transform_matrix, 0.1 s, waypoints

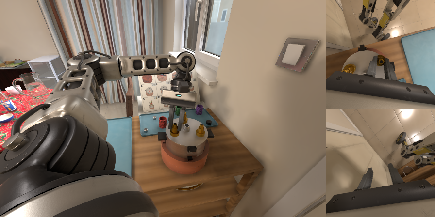R 211 -431 194, 0 0 -100, -66 75 0, 44. L 322 330 196, -33 -25 -91, -61 79 0, 20. Base. Head 55 33. Camera 91 73 487, 48 69 -54, 82 -57 0
right matrix: -0.751 -0.660 -0.004 0.211 -0.660 0.751 0.001 -0.431 0.003 0.003 -1.000 0.194; gripper: 0.044
left matrix: -0.722 -0.609 -0.326 0.322 -0.554 0.793 -0.255 0.330 0.414 -0.003 -0.910 0.196; gripper: 0.020
base: 0.000 0.000 0.000
head: 0.959 0.568

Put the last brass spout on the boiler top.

right matrix: -0.745 -0.667 -0.007 0.211 -0.667 0.745 -0.002 -0.431 0.007 0.003 -1.000 0.194
left matrix: -0.727 -0.603 -0.329 0.325 -0.547 0.798 -0.252 0.331 0.414 -0.003 -0.910 0.196; gripper: 0.000
head: 0.951 0.568
